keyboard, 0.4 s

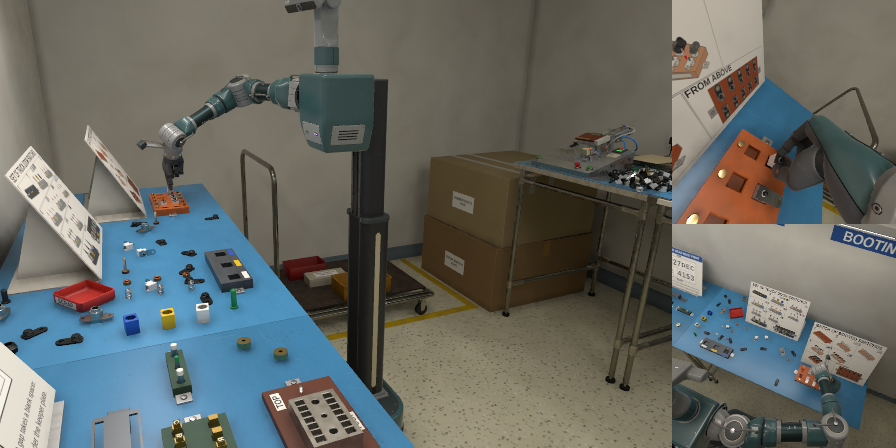R -612 436 1831, -1 100 0, -38 -1 93, 5, tips 15 32 124, 16 58 126, 7 46 63, -10 43 55, -22 42 51. Base. Camera 1389, 0 30 95, 100 -1 0

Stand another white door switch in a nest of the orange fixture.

> a1 f8 w1 e1 l1 x5 thumb 1 0 0
